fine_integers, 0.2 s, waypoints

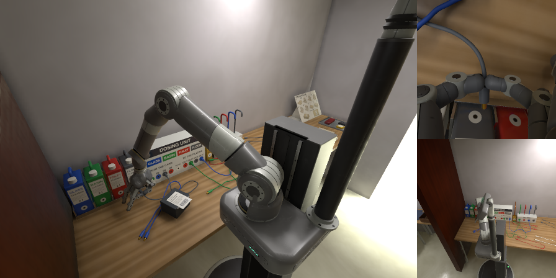R 313 -569 63, 9 -8 -99, 98 21 7, 0, tips 0 -15 157, 30 99 175, 0 8 160, -30 95 176. Base. Camera 448 278 841, -50 -72 -48, -82 58 -1
31337,-56884,6305,19082,23487,-63,0,0,-1469,15743,3034,9903,17501,0,776,16019,-3034,9463,17585,0,0,0

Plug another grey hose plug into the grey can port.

31719,-58575,5282,20522,22241,-171,0,0,163,14704,3034,9863,17522,0,-1848,14084,-3034,9554,17570,8,0,0
